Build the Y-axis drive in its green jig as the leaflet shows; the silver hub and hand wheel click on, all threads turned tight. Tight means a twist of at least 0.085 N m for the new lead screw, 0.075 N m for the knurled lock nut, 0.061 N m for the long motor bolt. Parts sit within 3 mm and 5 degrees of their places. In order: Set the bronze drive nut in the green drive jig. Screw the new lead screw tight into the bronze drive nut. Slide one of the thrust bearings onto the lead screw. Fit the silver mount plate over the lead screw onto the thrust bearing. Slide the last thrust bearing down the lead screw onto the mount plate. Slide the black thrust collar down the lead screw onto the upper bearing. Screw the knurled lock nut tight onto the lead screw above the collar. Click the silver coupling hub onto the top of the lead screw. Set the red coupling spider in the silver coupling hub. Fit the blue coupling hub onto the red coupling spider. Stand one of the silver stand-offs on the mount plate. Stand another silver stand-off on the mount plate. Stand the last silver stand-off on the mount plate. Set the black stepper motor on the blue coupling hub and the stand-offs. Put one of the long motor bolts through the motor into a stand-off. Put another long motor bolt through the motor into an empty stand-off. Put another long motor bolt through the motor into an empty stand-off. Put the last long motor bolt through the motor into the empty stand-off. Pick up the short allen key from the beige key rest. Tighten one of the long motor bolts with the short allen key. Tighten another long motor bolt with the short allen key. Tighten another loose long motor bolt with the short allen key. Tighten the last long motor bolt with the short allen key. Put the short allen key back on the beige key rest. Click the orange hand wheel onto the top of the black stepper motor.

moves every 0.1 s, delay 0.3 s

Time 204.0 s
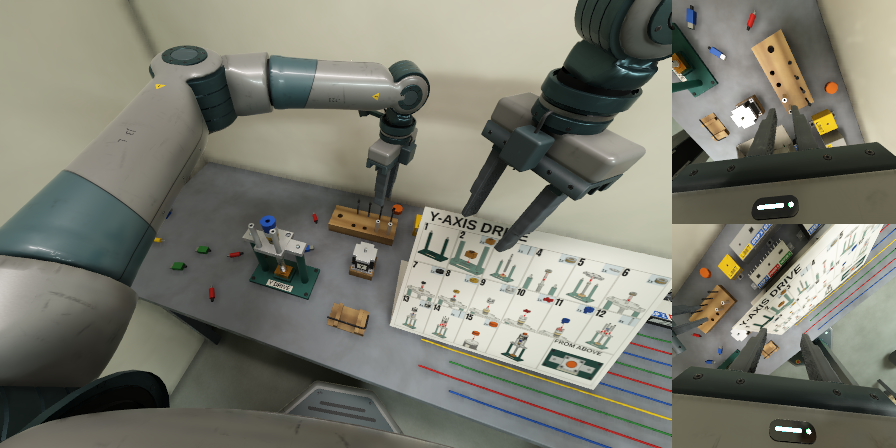C550 R557571310500600500536500407060e639511288 L530612365500600499561501580026e447536350 E509550

hold
hold
hold
hold
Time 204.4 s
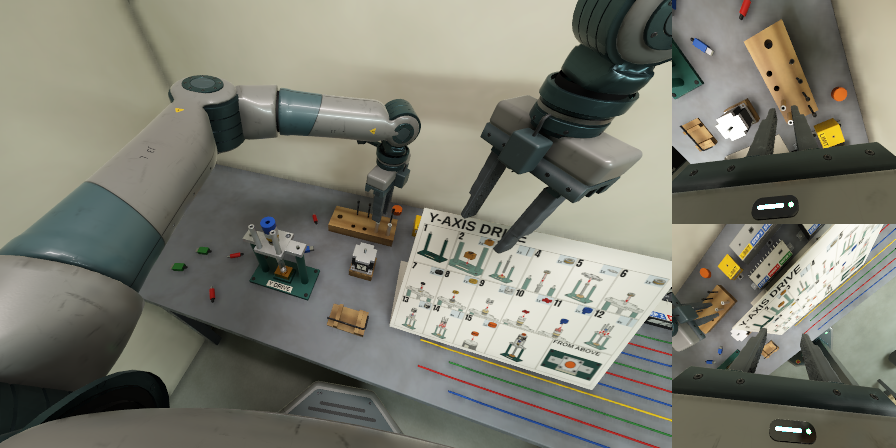C550 R557572310500600500536500407060e639512288 L531625365499600500558500581026e448546351 E509550

hold
L499499499
hold
L498499499
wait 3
L499506499
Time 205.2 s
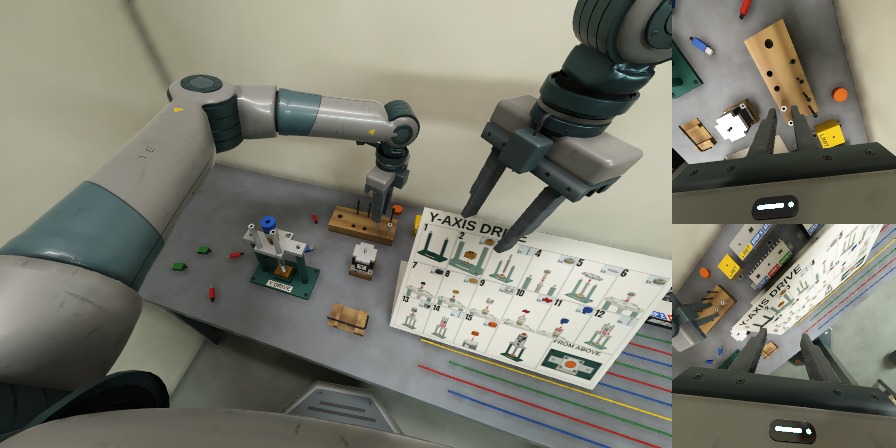C550 R557572310500600500536500407060e639512288 L530625365500600500558500582026e447546351 E509550

L499514499
L499522499
L499525499
L499525499
L499521499
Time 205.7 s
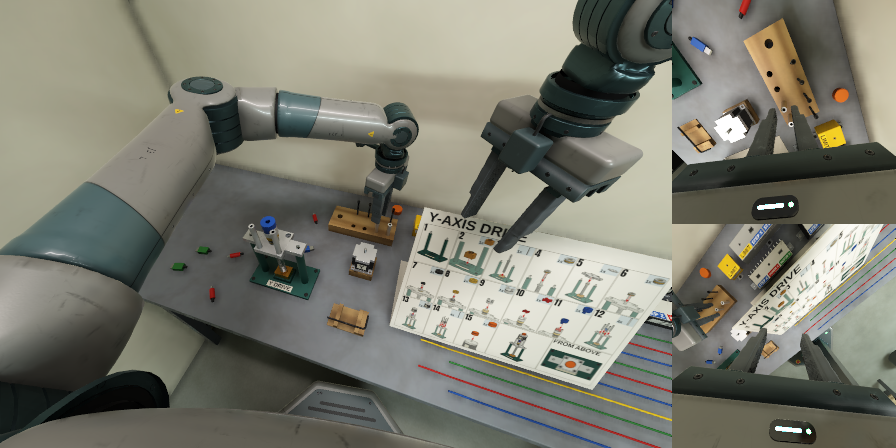C549 R557572310500600500536500407060e639512289 L530627365500600500558500582026e447547351 E509550

L499513499
hold
hold
hold
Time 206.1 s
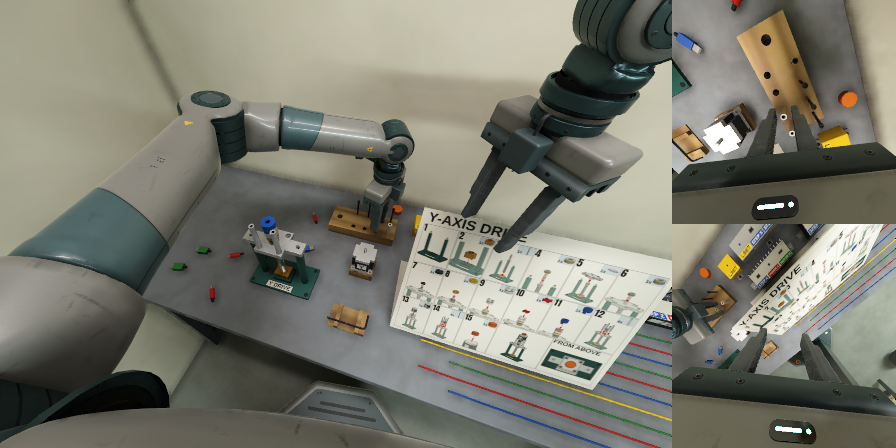C550 R557572310500600500536500407060e639512288 L530636365500600500558500582026e448552351 E509550

L499499499500500500473
hold
hold
hold
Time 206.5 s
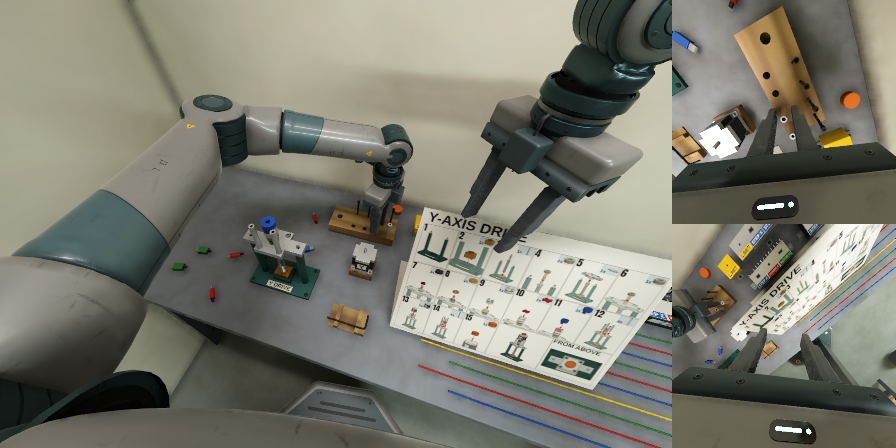C550 R557572310500600500536500407060e639512288 L530638365500600500558500582026e448553351 E509550

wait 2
L499491499
L499480499
L499461499
L498445499500501500500
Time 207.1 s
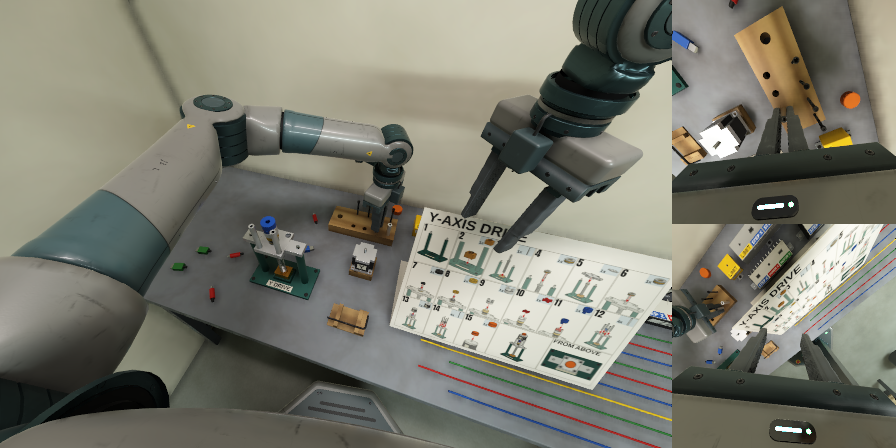C550 R557572310500600500536500407060e639512288 L530638365500600500558500582010e448553351 E509550

L496432498500502500500
L494425497499504500500
L492422496499505500500
L488423495499506500500
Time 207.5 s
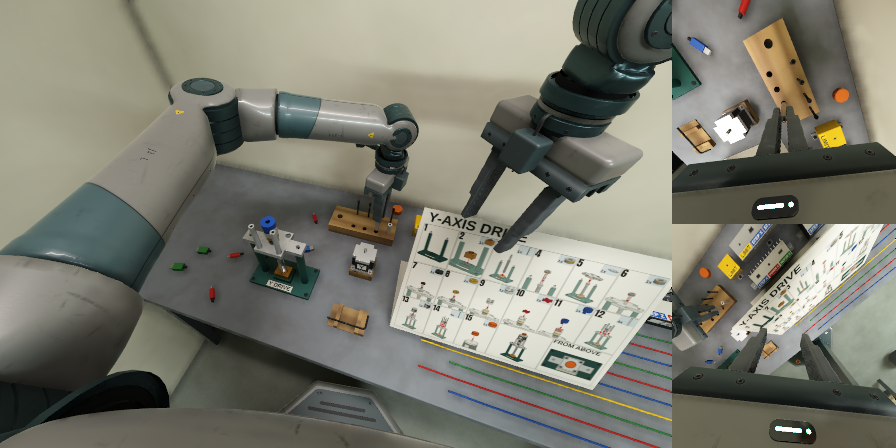C550 R557572310500600500536500407060e639512288 L530627365500600500558500582010e447547351 E509550

L477430491500506500500
L464440486500506500500
L448458480500506500500e452476492
L436474475499506501500e440485490
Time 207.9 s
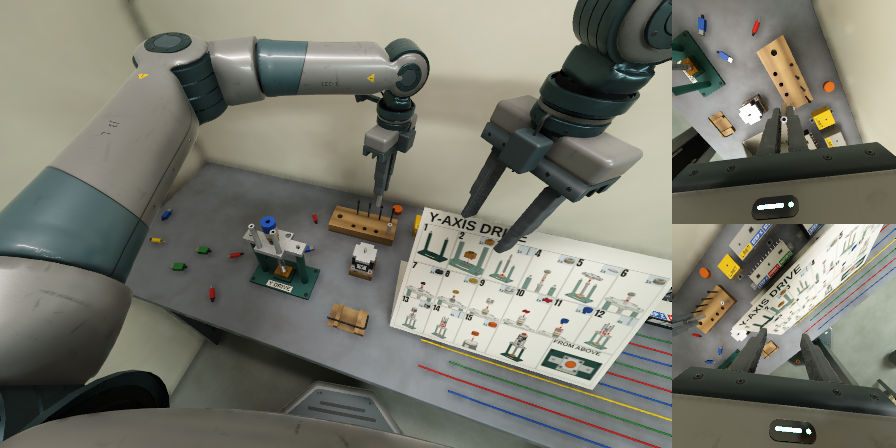C550 R557572310500600500536500407060e639512288 L527598364500600500563500578010e444532350 E509550

L428488473499506501500e433495488
L426495471499506501500e429501485
L426499471499506500500e428505481
L426501471499505500500e429506476
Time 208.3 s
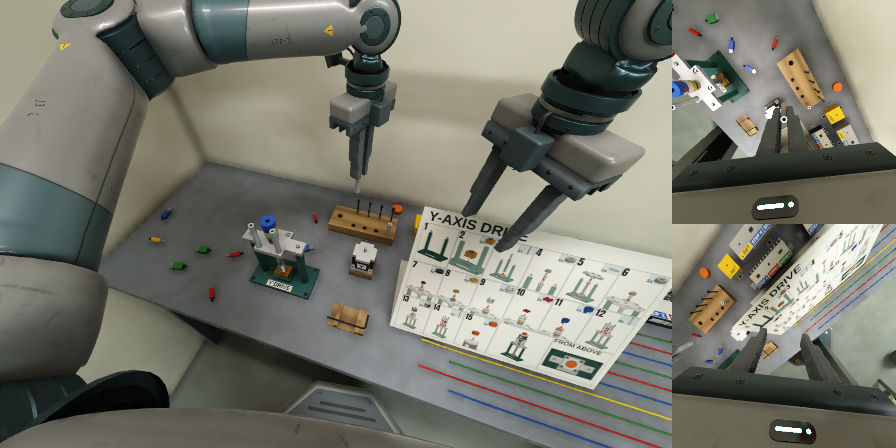C549 R557571310500600500536500407060e639511288 L510583358500600501568499573010e428522347 E509550

L426501471499505501500
L428502472499505501500
L438506475499504501500
L452513480499504501500
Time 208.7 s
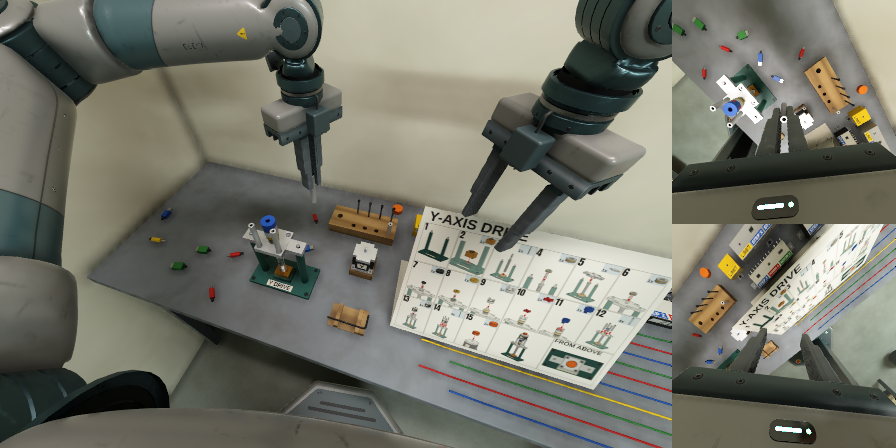C549 R558571310500600500536500407060e639511288 L485582349501600501573499568010e403522341 E509550

L470519487
L485521493
L495515497
hold
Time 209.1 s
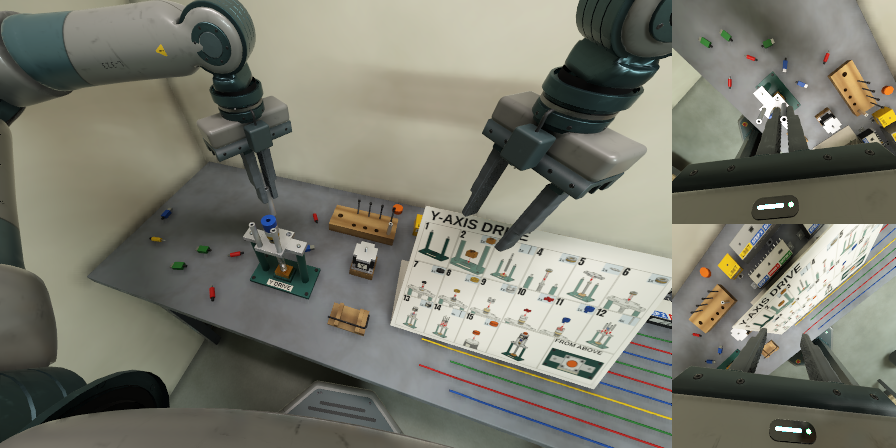C549 R558571310500600500536500407060e639511289 L465585341500600500577500564010e383525331 E509550

hold
hold
hold
hold
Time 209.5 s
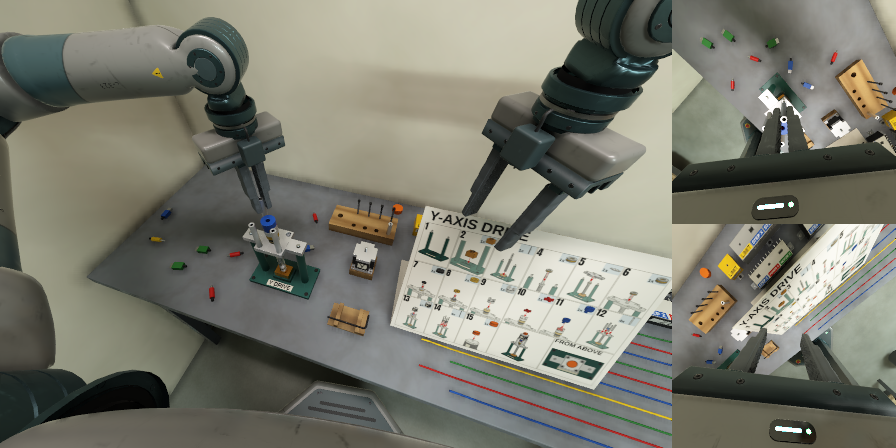C549 R558571310500600500536500407060e639511288 L462590340500600500577500564010e379529329 E509550

hold
hold
L501500499
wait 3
L500504499
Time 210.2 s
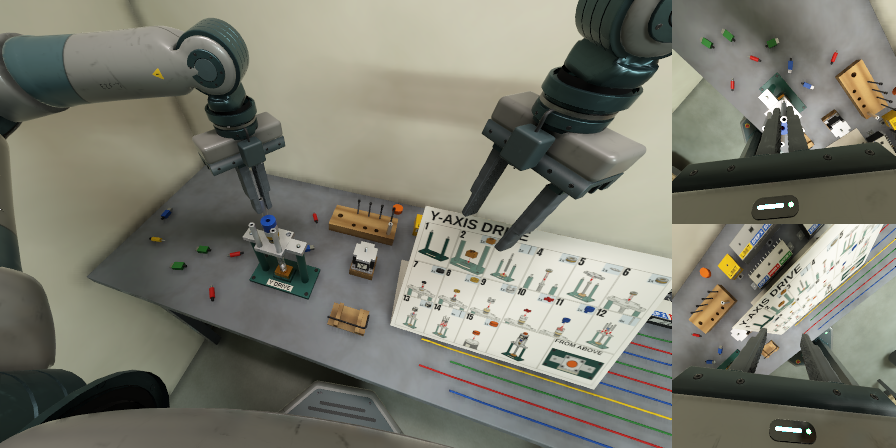C549 R558571310500600500536500407060e639511289 L462590340500600500577500564010e379529329 E509550

L500509498e498502500
L500512498e500504501
L500511499
L500510499
L500508499
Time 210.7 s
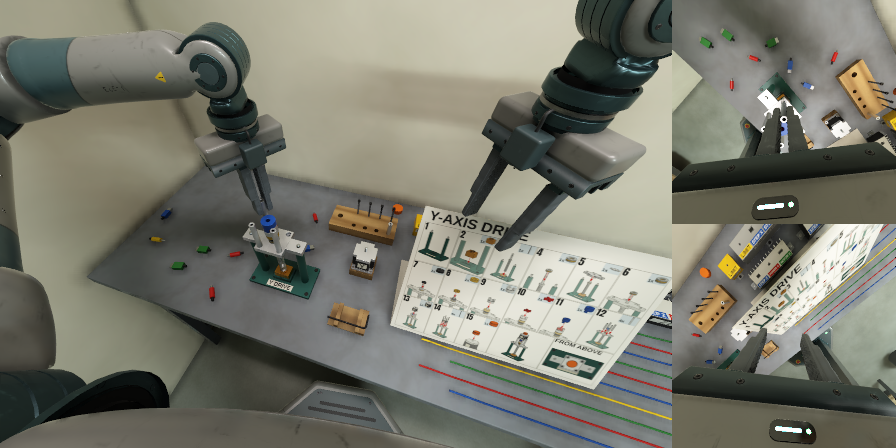C549 R558571310500600500536500407060e639511289 L463591340500600500577500564010e379530329 E509550

L500505499
hold
hold
L500500499
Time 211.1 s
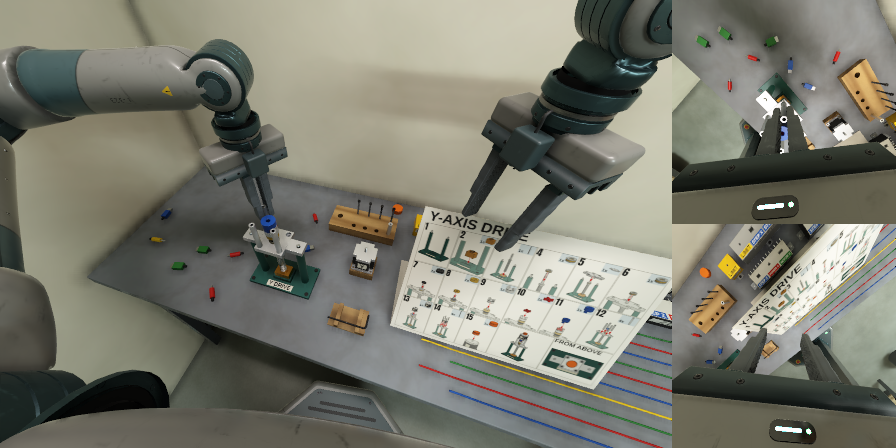C549 R558571310500600500536500407060e639511289 L463595340500600500577500564010e379532330 E509550

hold
hold
hold
hold
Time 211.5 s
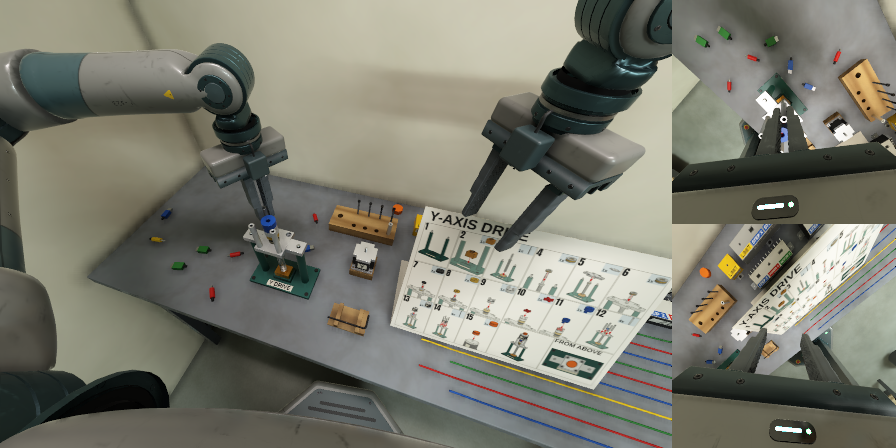C549 R558571310500600500536500407060e639511289 L463596340500600500577500564010e379532330 E509550

hold
hold
hold
hold
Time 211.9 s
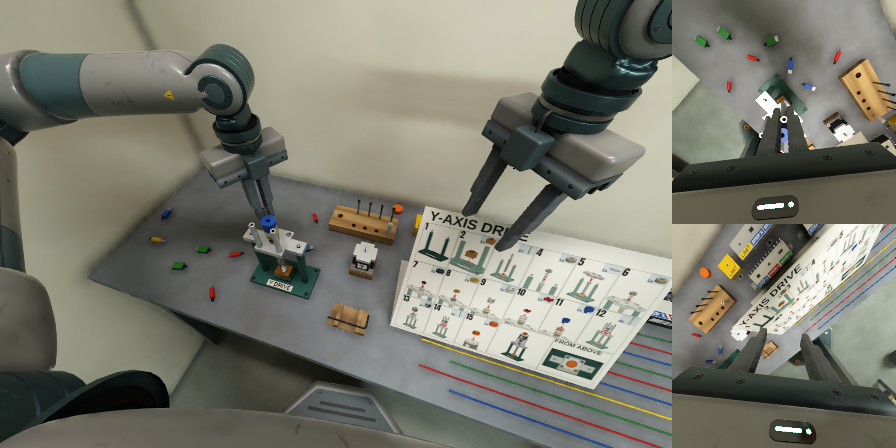C549 R558571310500600500536500407060e639511289 L463596340500600500577500564010e379532330 E509550

hold
hold
hold
hold
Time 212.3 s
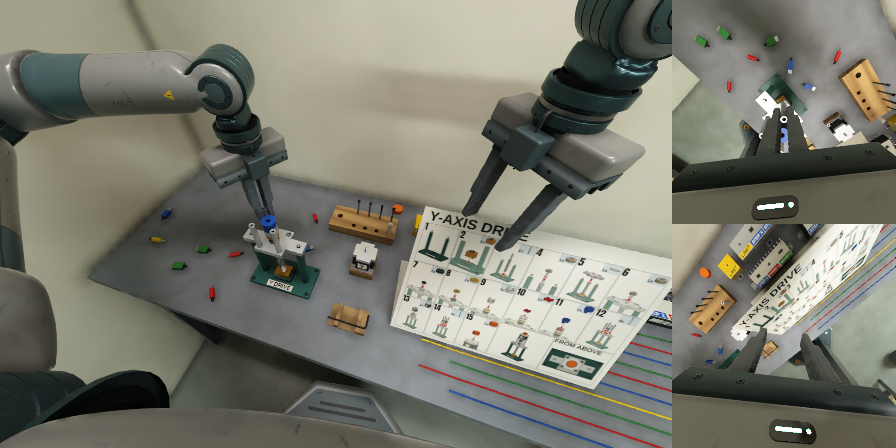C549 R558571310500600500536500407060e639511289 L463596340500600500577500564010e379532330 E509550

hold
hold
hold
L500499499501500500511
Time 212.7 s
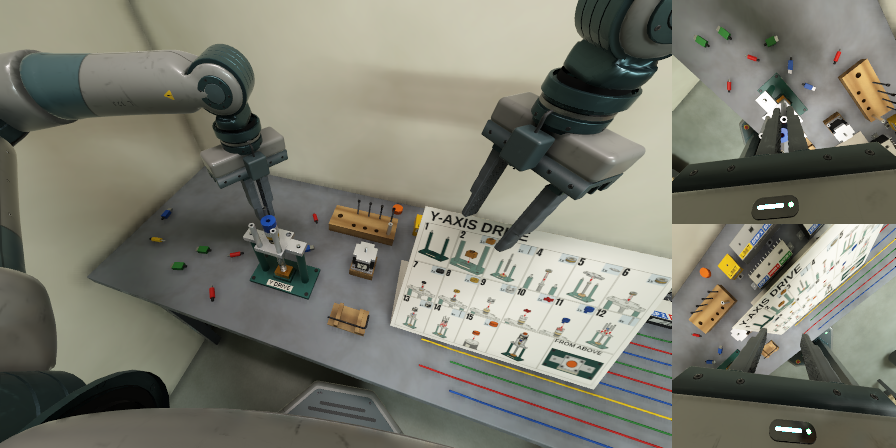C549 R558571310500600500536500407060e639511289 L463596340500600500577500564010e379532330 E509550

hold
hold
hold
hold
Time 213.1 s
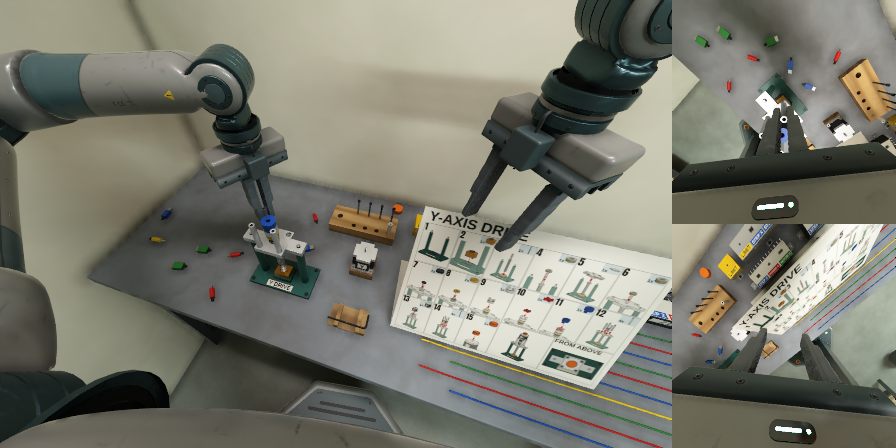C549 R558571310500600500536500407060e639511289 L463596340500600500577500564016e379532330 E509550

L500493499
L500484498
L501467499
L504450499500500500505
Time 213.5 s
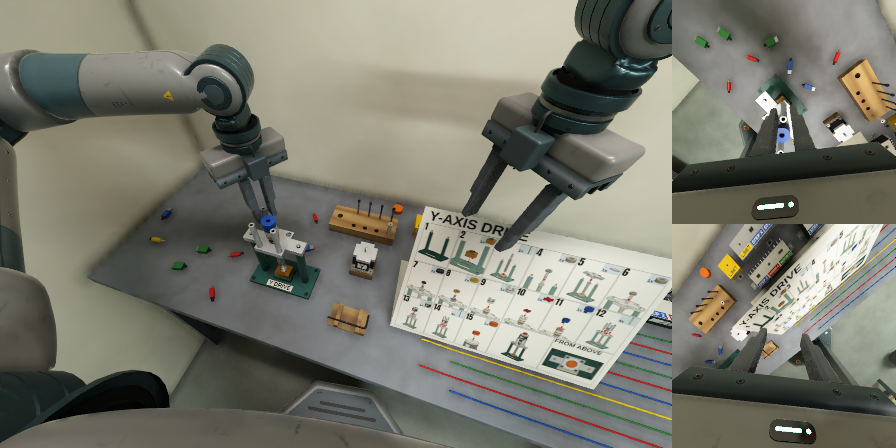C549 R558571310500600500536500407060e639511289 L463596340500600500577500564021e379532330 E509550

L512447502e514470503
L522456505
L538473511
L555487516
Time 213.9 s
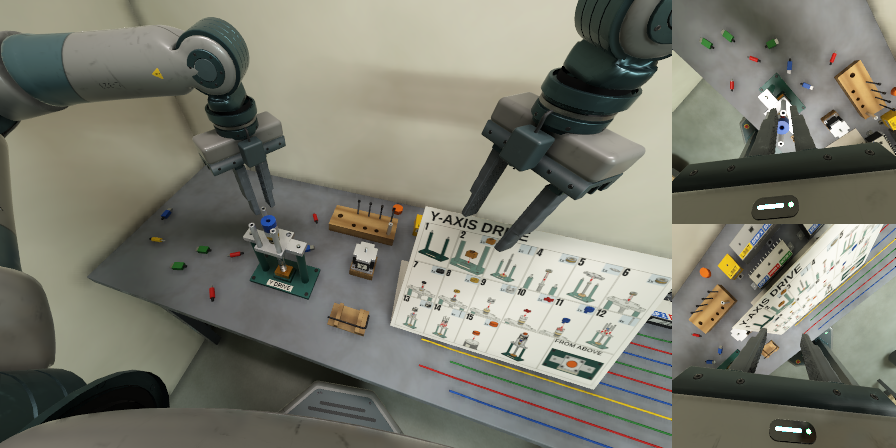C549 R558571310500600500536500407060e639511288 L463587340500600501577500564026e379528329 E509550

L568496520e567491532
L575499521e572492530
L577499522e575494526
L577499521e576496521
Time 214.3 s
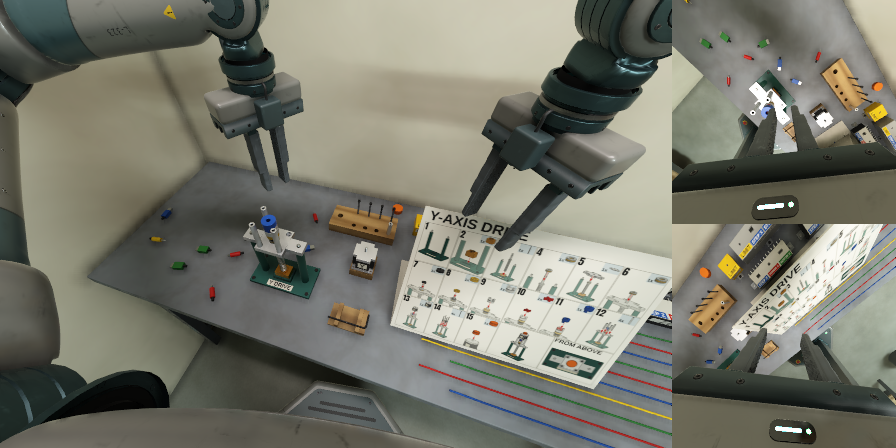C549 R558571310500600500536500407060e639511289 L474575344500600500577500564026e391519335 E509550

L577499522e576498516
L577500522e578501512
L575507522e575506508
L570518521e570512505
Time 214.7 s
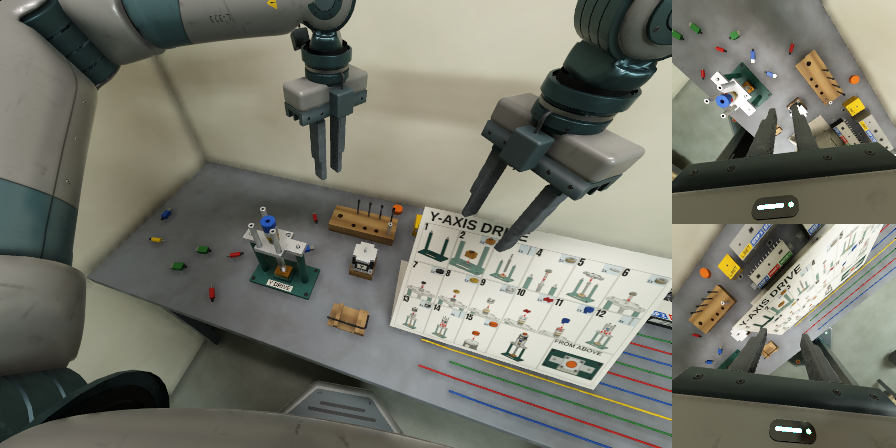C550 R558571310500600500536500407060e639511288 L500575351499600500577501564026e417517344 E509550

L557537517
L541554512
L524569507
L511576504
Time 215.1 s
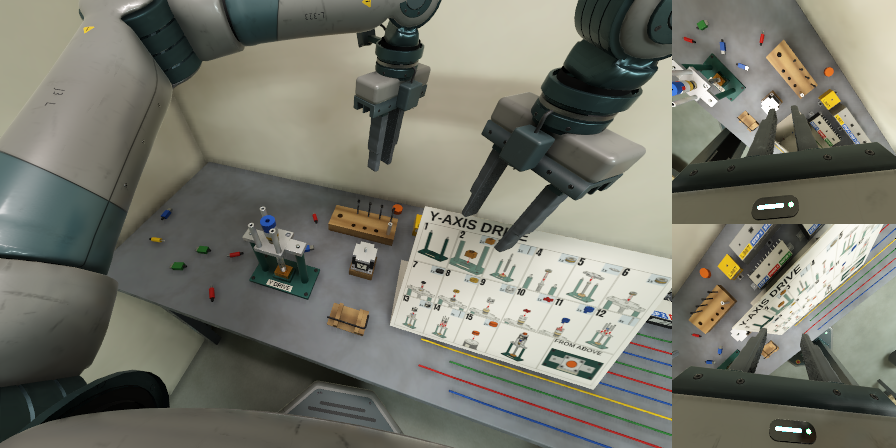C549 R557571310500600500536500407060e639511288 L523576358499600499577501564026e443518347 E509550

L504578502
L502575501500500499500
L502562500
L501545499
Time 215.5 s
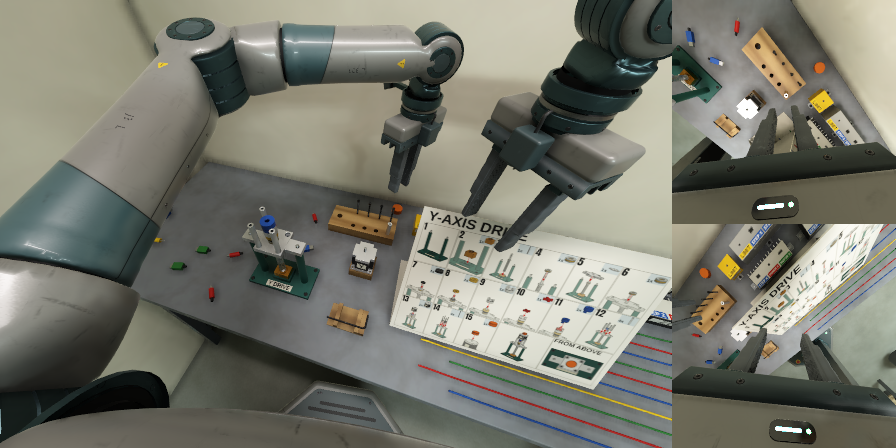C549 R557571310500600500536500407060e638511289 L537595362499600500577501564026e454530349 E509550

L500526499
hold
hold
hold
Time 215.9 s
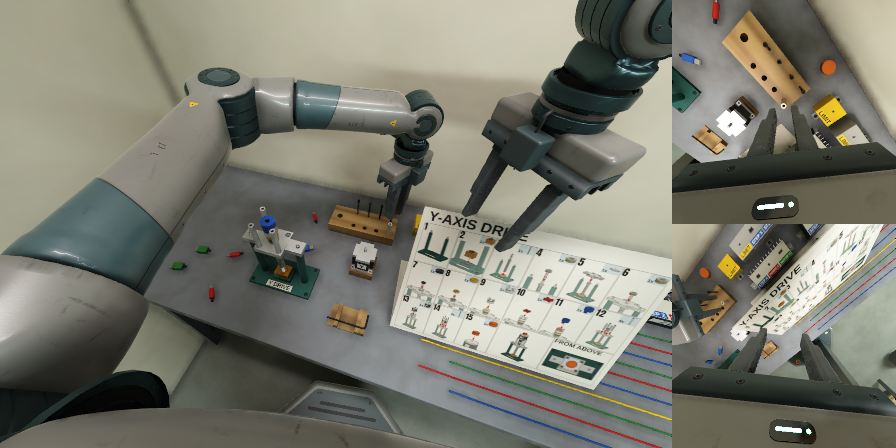C550 R557571310500600500536500407060e639511288 L539620363499600499577501564026e456544350 E509550

hold
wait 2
L498499499
L497498499
hold
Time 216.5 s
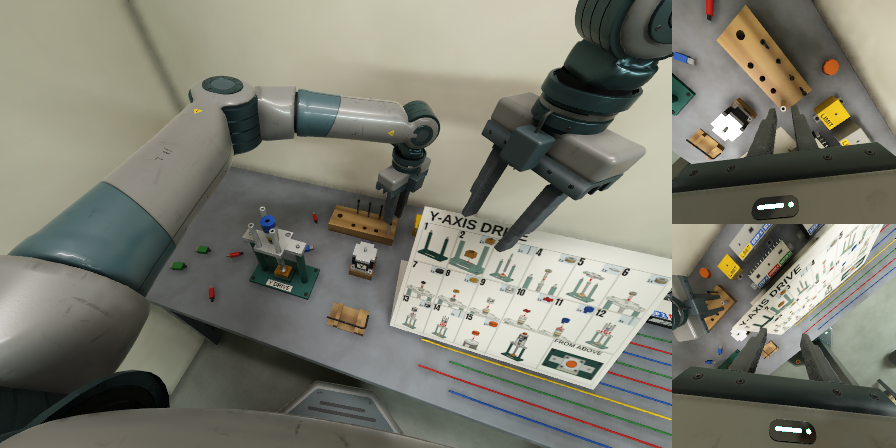C550 R557571310500600500536500407060e639511288 L539625363500600500577500564026e455546350 E509550

hold
L499499499
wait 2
L499506499
L499514499
L499522499
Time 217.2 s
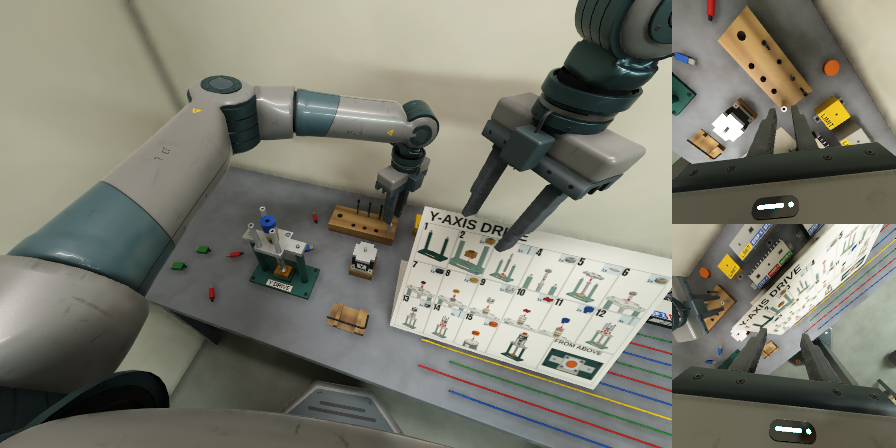C550 R557571310500600500536500407060e639511288 L538624363500600500577500564026e455546350 E509550

L500526499
L500525499
L499521499
L498513499
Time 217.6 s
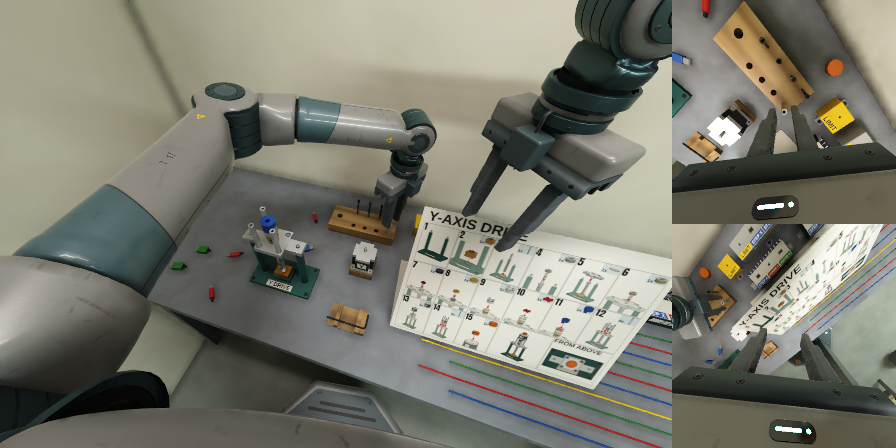C549 R557571310500600500536500407060e639511288 L538629363499600500577501564026e455548350 E509550

hold
hold
hold
L500499499500500499473
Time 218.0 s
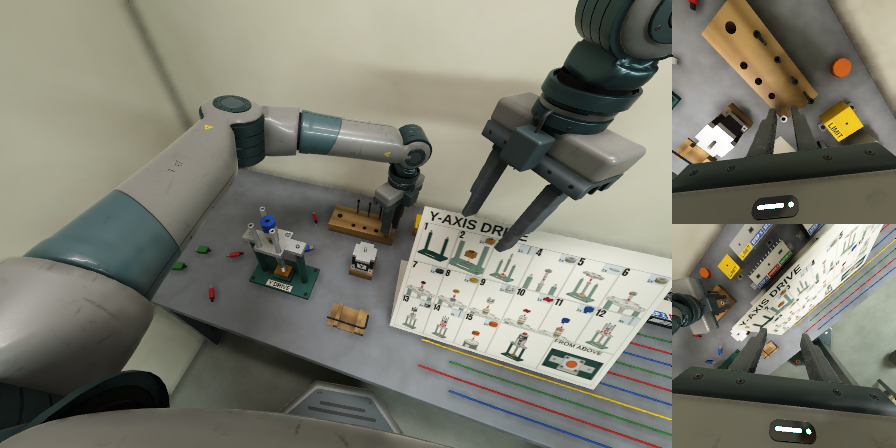C550 R557571310500600500536500407060e639511288 L538637363499600500577501564026e456553350 E509550

hold
L499499499
hold
hold
hold
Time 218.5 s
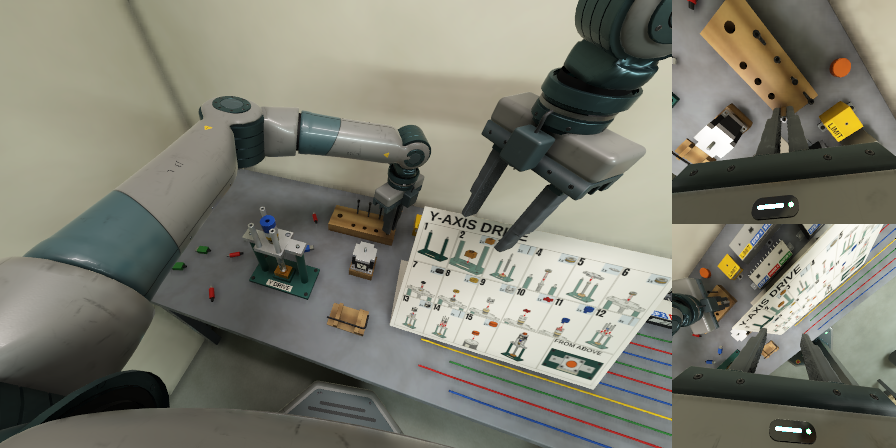C550 R557571310500600500536500407060e639511288 L539637363500600500577500564011e456553350 E509550

L499491499
L499481499
L499462499500499500500
L498445499500497500500e499467501
Re500501501 L496432498500491500500e497457500
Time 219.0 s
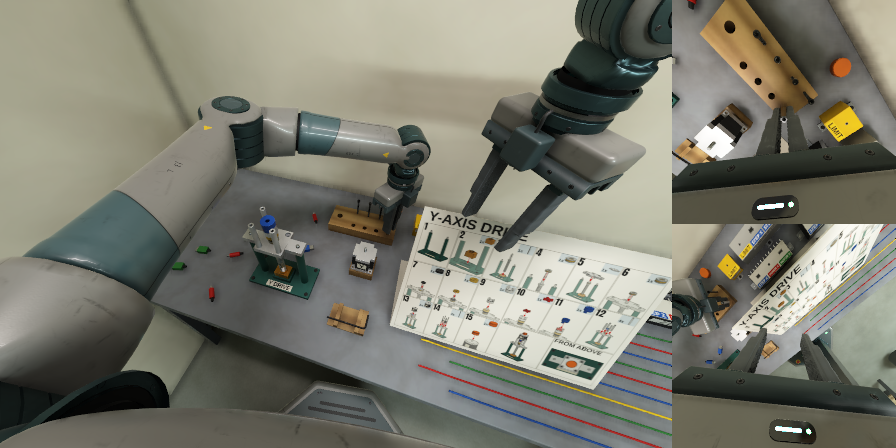C550 R557571310500600500536500407060e639511288 L539636363500600500577500564010e455553350 E509550

L495425497500485500500
L492424496500480501500
L489422495500478501500
L478429491500476500500
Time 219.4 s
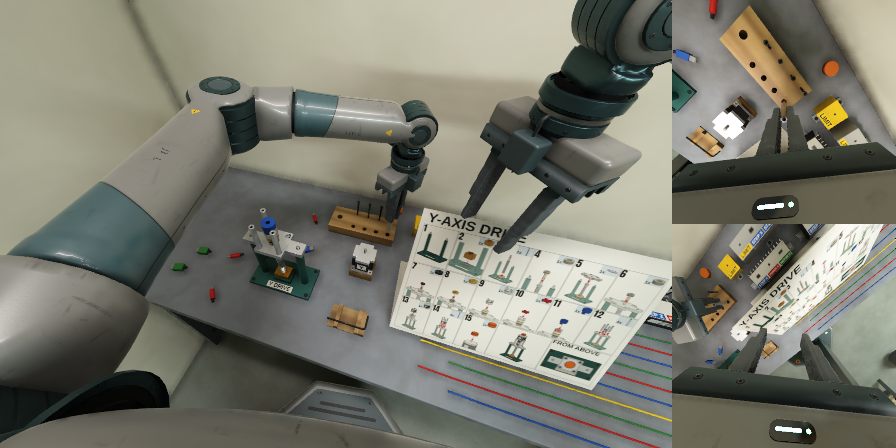C550 R557572310500600500536500407060e639512288 L538622363501600500574500567010e454544350 E509550

L465439485500475500500
L449457479500474500500
L437474474499475500500
L430488471499476500500
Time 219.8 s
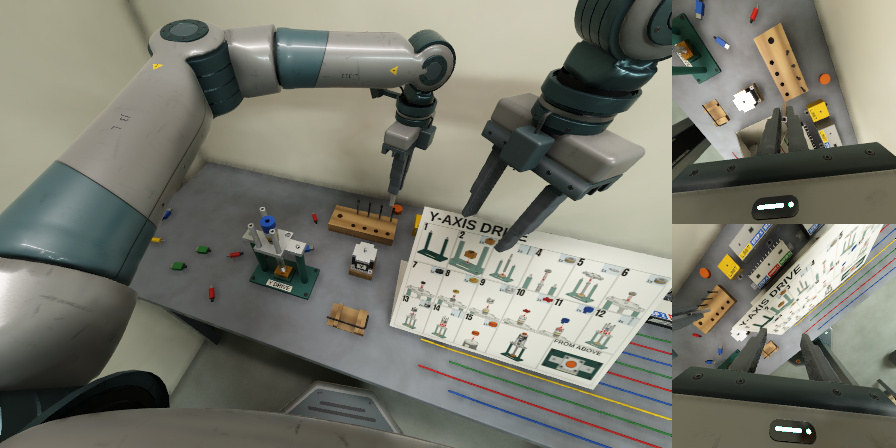C550 R557571310500600500536500407060e638511288 L535595361500600500555500583010e450527349 E509550

L428495470499477500500e430492488
L427499469499478501500e429493484
L427500469499478501500
L427501469499478501500
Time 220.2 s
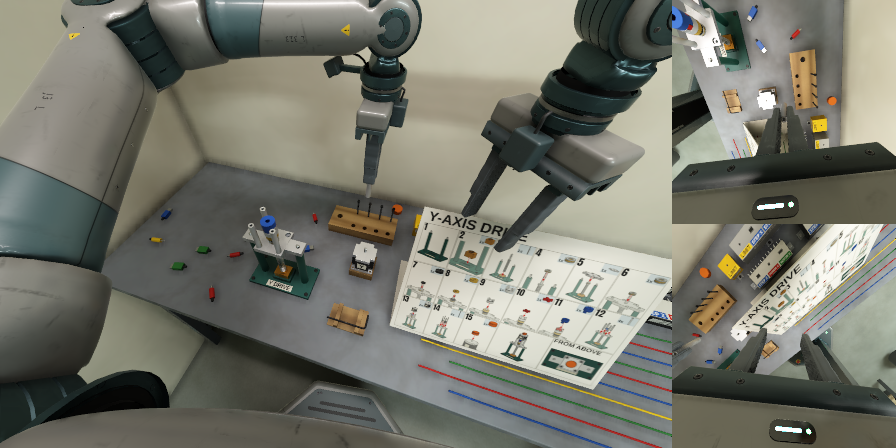C549 R557571310500600500536500407060e639511288 L519583355501600501531499595010e430518347 E509550

L431502470499479501500
L442507475499483501500
L457513481499487501500
L474519488499492501500
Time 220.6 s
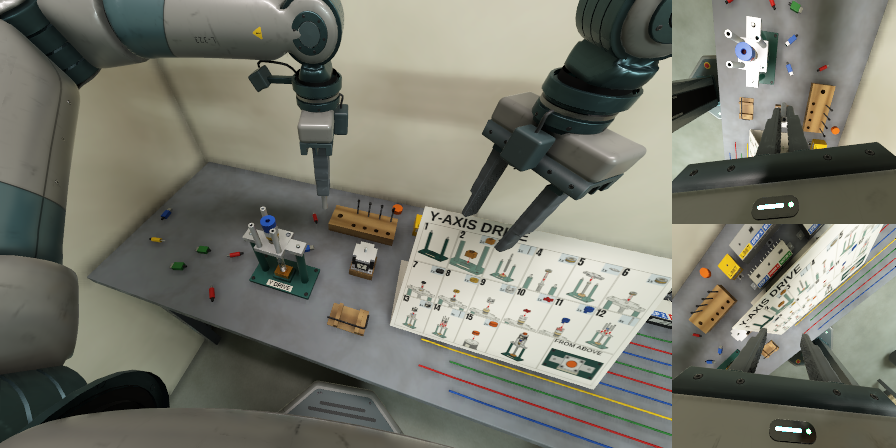C549 R558571310500600500536500407060e639511288 L491582344501600501501499600010e406516340 E509550

L487520494
L495515497
Le498503500
hold
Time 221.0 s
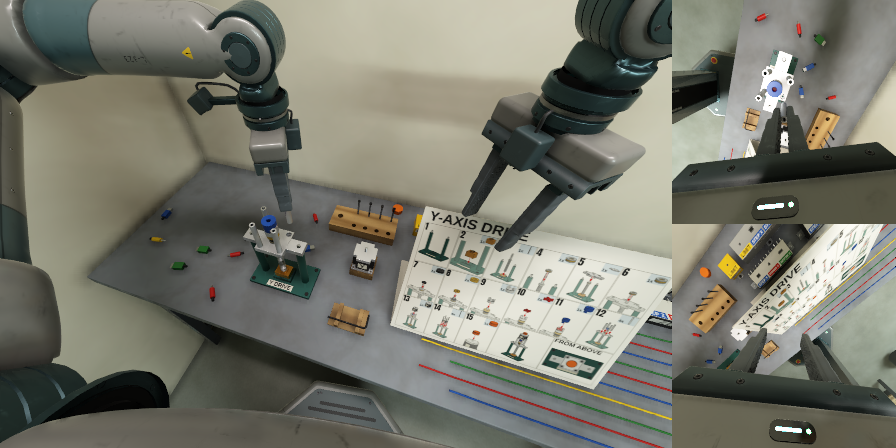C549 R558571310500600500536500407060e639511289 L475586337500600500484500599010e390519334 E509550

hold
hold
hold
hold
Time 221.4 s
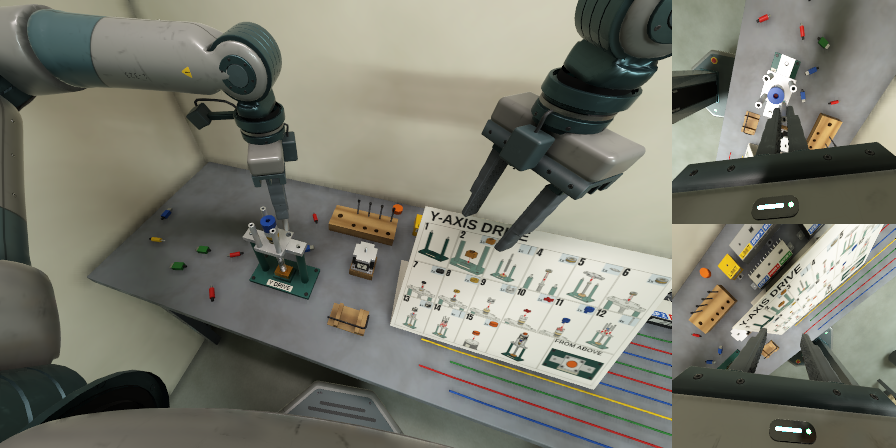C549 R558571310500600500536500407060e639511288 L473590336500600500483500599010e389520334 E509550

hold
L501500499
hold
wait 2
L501504499500500499500
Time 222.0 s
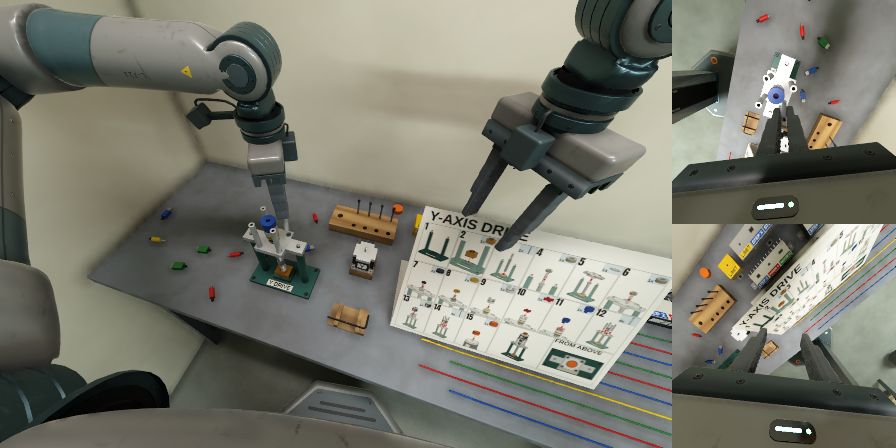C549 R558571310500600500536500407060e639511288 L473590336500600500483500599010e389520334 E509550

L501509499
L500512499
L500511499
L500510499
L500509499
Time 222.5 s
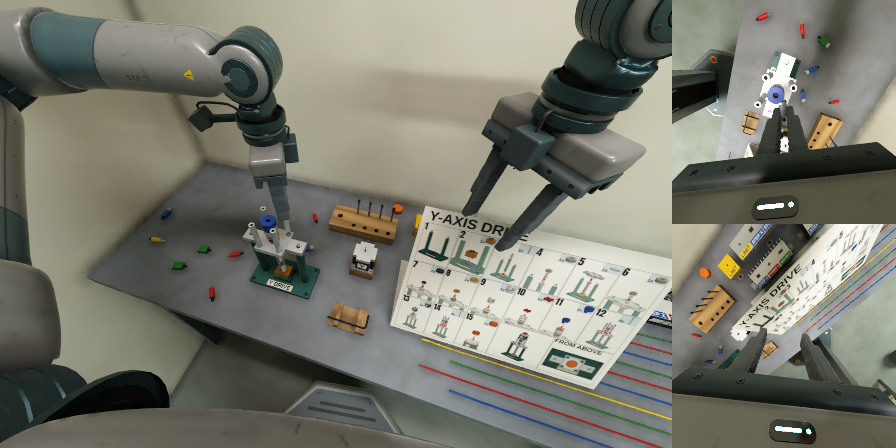C549 R558571310500600500536500407060e639511289 L474591336500600500483500599010e389521334 E509550

hold
hold
hold
hold
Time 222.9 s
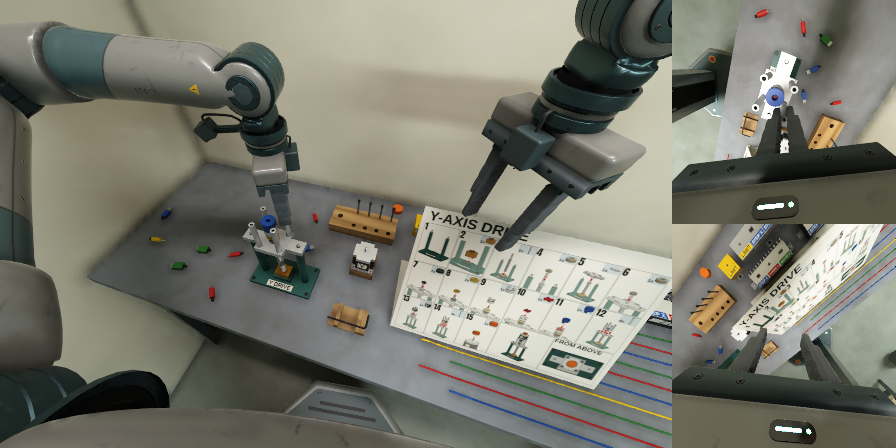C549 R558571310500600500536500407060e639511288 L474595336500600500483500599010e389524335 E509550

hold
hold
hold
hold
